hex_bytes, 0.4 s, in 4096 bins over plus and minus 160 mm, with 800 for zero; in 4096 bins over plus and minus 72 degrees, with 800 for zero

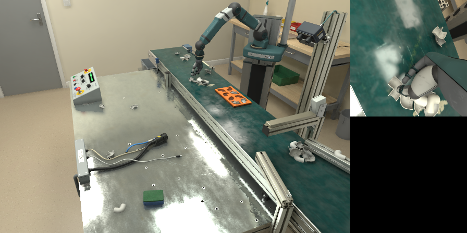R 146 841 1947, -43 79 -43, 55 61 57, 3, tips 19 24 124, 20 45 120, 5 40 64. Base. Camera 1774, 0 53 85, 100 0 0

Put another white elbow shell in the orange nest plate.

82589C8E67ED7FA80BF77800800800800800800800800800800800800
